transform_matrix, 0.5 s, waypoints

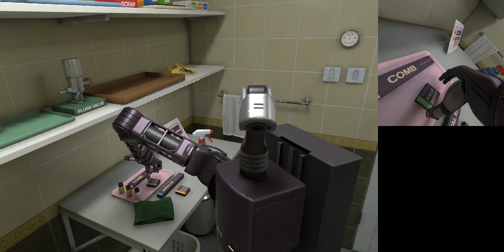R 182 -610 906, 0 0 -100, -63 -78 0, 65, tips 12 0 104, 20 78 105, 5 78 105, -8 34 55, -18 33 50. Base. Camera 368 444 1564, -32 -87 -37, -93 36 -4
matrix: 0.780 -0.626 0.000 0.182 -0.626 -0.780 -0.005 -0.610 0.003 0.003 -1.000 0.906; gripper: 0.065; thumb: 0.012 0.000 0.104; index: 0.020 0.078 0.105; middle: 0.005 0.078 0.105; ring: -0.008 0.034 0.055; little: -0.018 0.033 0.050
base: 0.000 0.000 0.000

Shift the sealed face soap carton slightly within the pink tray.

matrix: 0.780 -0.626 0.000 0.181 -0.626 -0.780 -0.004 -0.610 0.002 0.003 -1.000 0.869
